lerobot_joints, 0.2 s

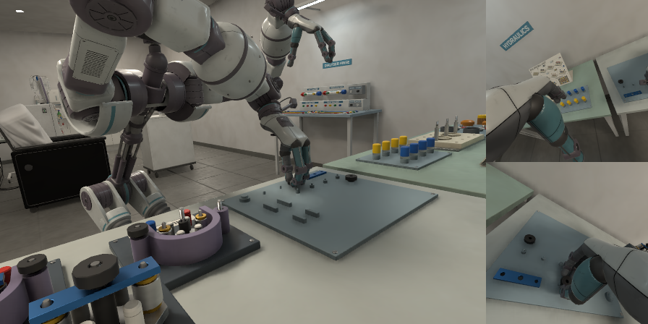R joints 145 23 -115 122 -110 91 -46, 639 -9 23, 0 0 -100, 82 -57 0, 21, tips 21 35 153, 34 75 154, 9 78 154. L joints 122 78 -43 126 90 -102 44, 539 380 347, 0 0 -100, -100 0 0, 119, tips 22 14 152, 30 -130 154, 6 -130 154. Torso joints 334. Camera 941 -677 241, -55 80 -23, 83 55 -7
{"right_j1.pos": 144.7, "right_j2.pos": 22.9, "right_j3.pos": -115.3, "right_j4.pos": 122.1, "right_j5.pos": -109.9, "right_j6.pos": 90.6, "right_j7.pos": -46.0, "right_grip.pos": 18, "right_thumb_x.pos": 21.2, "right_thumb_y.pos": 35.4, "right_thumb_z.pos": 153.0, "right_index_x.pos": 33.6, "right_index_y.pos": 75.0, "right_index_z.pos": 154.1, "right_middle_x.pos": 8.8, "right_middle_y.pos": 78.5, "right_middle_z.pos": 154.4, "left_j1.pos": 122.4, "left_j2.pos": 78.5, "left_j3.pos": -42.8, "left_j4.pos": 125.5, "left_j5.pos": 89.6, "left_j6.pos": -101.9, "left_j7.pos": 44.0, "left_grip.pos": 100, "left_thumb_x.pos": 21.5, "left_thumb_y.pos": 13.6, "left_thumb_z.pos": 151.9, "left_index_x.pos": 29.9, "left_index_y.pos": -129.6, "left_index_z.pos": 153.6, "left_middle_x.pos": 5.8, "left_middle_y.pos": -130.1, "left_middle_z.pos": 154.5, "t1.pos": 334.5}

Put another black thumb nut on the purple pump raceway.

{"right_j1.pos": 145.2, "right_j2.pos": 23.3, "right_j3.pos": -115.0, "right_j4.pos": 122.4, "right_j5.pos": -109.5, "right_j6.pos": 90.8, "right_j7.pos": -46.4, "right_grip.pos": 4, "right_thumb_x.pos": 22.2, "right_thumb_y.pos": 44.4, "right_thumb_z.pos": 151.0, "right_index_x.pos": 33.2, "right_index_y.pos": 72.7, "right_index_z.pos": 152.8, "right_middle_x.pos": 8.4, "right_middle_y.pos": 73.7, "right_middle_z.pos": 152.7, "left_j1.pos": 122.4, "left_j2.pos": 78.4, "left_j3.pos": -42.8, "left_j4.pos": 125.6, "left_j5.pos": 89.6, "left_j6.pos": -101.9, "left_j7.pos": 44.0, "left_grip.pos": 100, "left_thumb_x.pos": 21.5, "left_thumb_y.pos": 13.6, "left_thumb_z.pos": 151.9, "left_index_x.pos": 29.9, "left_index_y.pos": -129.6, "left_index_z.pos": 153.6, "left_middle_x.pos": 5.8, "left_middle_y.pos": -130.1, "left_middle_z.pos": 154.5, "t1.pos": 334.5}
